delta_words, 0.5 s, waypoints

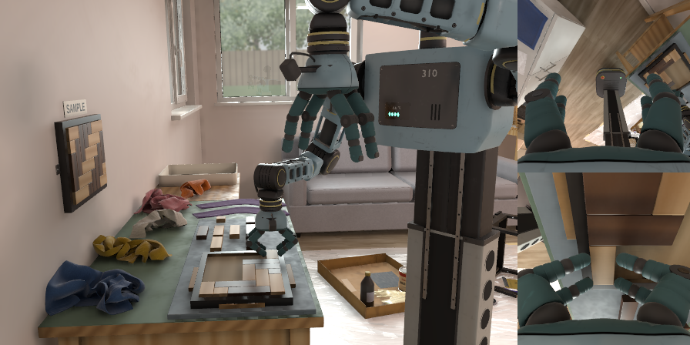R 24 460 1137, 0 100 0, -100 0 -4, 28, tips 19 -22 109, 19 22 109, -19 22 108, -19 -22 109. L 101 95 661, 0 100 0, -66 0 75, 112, tips 19 66 131, 19 -66 131, -19 -66 131, -19 66 131. Camera 491, 0 20 98, 100 2 0

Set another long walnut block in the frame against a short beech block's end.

R left 39 up 20 away 69 tipaway 0 open 1t500500500i500500500m500501501r500499500 L away 1 tipaway 0
